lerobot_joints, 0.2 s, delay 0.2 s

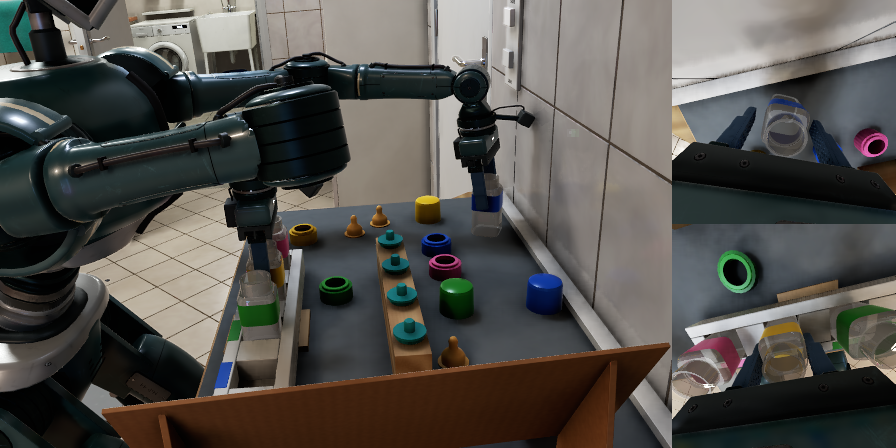R joints 100 11 -101 124 -87 77 -69, 264 11 96, 0 0 -100, 1 -100 0, 51. L joints 87 27 -90 44 90 -79 -8, 655 268 87, 13 -6 -99, -43 -90 0, 75. Torso joints 305. Base. Camera 398 -808 509, -3 92 -39, 100 -1 -8
{"right_j1.pos": 99.7, "right_j2.pos": 10.8, "right_j3.pos": -100.7, "right_j4.pos": 123.9, "right_j5.pos": -86.9, "right_j6.pos": 77.5, "right_j7.pos": -68.8, "right_grip.pos": 47, "left_j1.pos": 87.2, "left_j2.pos": 26.9, "left_j3.pos": -89.8, "left_j4.pos": 44.3, "left_j5.pos": 90.2, "left_j6.pos": -79.2, "left_j7.pos": -8.0, "left_grip.pos": 69, "t1.pos": 305.2, "forward.pos": 0.0, "left.pos": 0.0, "turn_left.pos": 0.0}

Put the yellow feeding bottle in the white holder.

{"right_j1.pos": 99.5, "right_j2.pos": 10.8, "right_j3.pos": -100.9, "right_j4.pos": 123.8, "right_j5.pos": -87.2, "right_j6.pos": 77.4, "right_j7.pos": -68.7, "right_grip.pos": 61, "left_j1.pos": 87.0, "left_j2.pos": 26.9, "left_j3.pos": -89.7, "left_j4.pos": 44.3, "left_j5.pos": 90.1, "left_j6.pos": -79.0, "left_j7.pos": -8.0, "left_grip.pos": 45, "t1.pos": 305.1, "forward.pos": -0.1, "left.pos": -0.1, "turn_left.pos": 0.0}
